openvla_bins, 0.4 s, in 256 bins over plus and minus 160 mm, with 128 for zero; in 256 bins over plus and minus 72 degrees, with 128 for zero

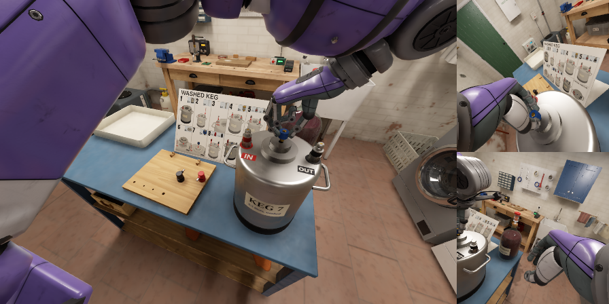R 405 3 190, -25 51 83, 21 -80 56, 20, tips 15 29 125, 24 64 125, 6 64 125, -10 40 66. L 126 -49 343, 0 74 67, 90 30 -32, 13, tips 14 -31 124, 23 -58 125, 6 -59 125, -10 -43 55. Base. Head 18 43. Camera 523, 0 -74 -68

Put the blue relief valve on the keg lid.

128 128 128 128 128 128 53 128 128 128 128 128 128 128 128 128 128 128 128 128 132 132 128 128 128 0 128 128 128 128 128 128 128 128 128 128 128 128 128 128 128 128 128
